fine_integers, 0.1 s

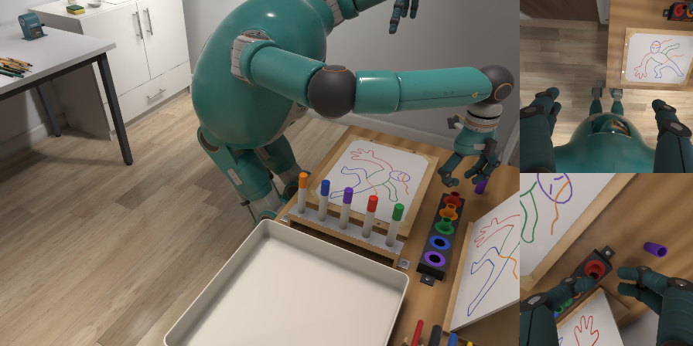R 623 -223 871, 6 3 -100, 66 75 6, 27, tips 0 -23 129, 12 21 131, -12 22 131. L 371 23 1128, 0 0 -100, 0 -100 0, 126, tips 0 75 145, 12 -74 147, -12 -74 147. Base. Camera 594 -1041 1424, -42 68 -60, 86 51 -1
62250,-22270,87143,10883,29002,760,2709,0,-2279,12920,1151,2129,13056,-1152,2151,13056,37094,2275,112783,-31414,-15,-16,12610,0,7514,14544,1152,-7403,14656,-1151,-7404,14656,0,0,0

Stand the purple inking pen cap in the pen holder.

64131,-18465,87041,9038,29898,383,2700,0,-2279,12924,1152,2142,13048,-1152,2188,13042,37151,2325,112758,-31421,-16,-7,12610,0,7514,14544,1151,-7403,14656,-1152,-7404,14655,5,2,0
